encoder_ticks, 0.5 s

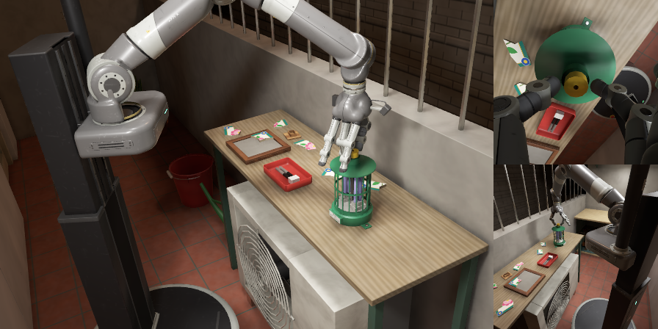R joints -21 53 -34 80 13 67 91, 708 -6 231, -1 -1 -100, -63 -78 1, 38, tips 0 -32 176, 30 103 173, 0 30 178, -30 111 168. Torso joints 906. Base. Camera 517 -1191 883, -8 86 -50, 99 4 -10
1814,2655,1666,2954,2199,2806,3082,38,0,-32,176,30,103,173,0,30,178,-30,111,168,906,0,0,2048

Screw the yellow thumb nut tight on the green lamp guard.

1923,2610,1844,2961,2049,2752,2482,42,0,-34,176,30,124,158,0,32,178,-30,123,158,906,0,0,2048
